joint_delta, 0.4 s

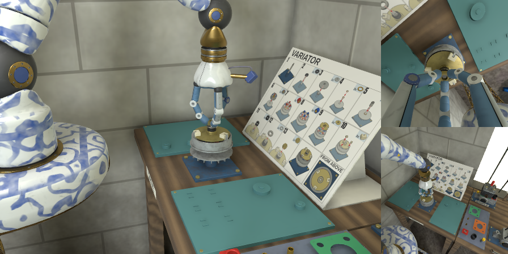R joints -41 33 -43 110 30 50 134, 488 58 936, 0 1 -100, -88 -47 0, 13, tips 0 -15 146, 13 7 146, -12 7 146. Torso joints 545. Base. Camera 205 -702 1265, 26 88 -40, 96 -29 0

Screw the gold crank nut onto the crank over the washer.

R500501501500499498498505t500497500i502502500m497502500 B500500500
